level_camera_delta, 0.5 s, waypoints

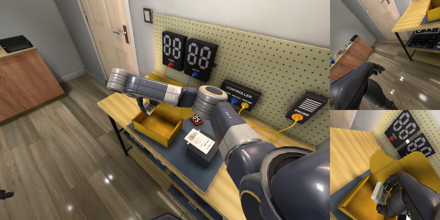R -79 461 471, 14 99 -7, 47 0 89, 46, tips 15 16 124, 21 79 126, 4 75 125, -12 70 122, -27 73 109. L -447 464 45, 0 100 0, 34 0 -94, 96, tips 15 12 123, 21 -106 124, 4 -106 125, -13 -107 122, -28 -104 102. Base. Head -20 46. Camera 616, 0 72 70, 100 0 0

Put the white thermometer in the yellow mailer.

R502565501497510495485t503514498i499489498m500498500r500499500l500500500 L500500500500500500500
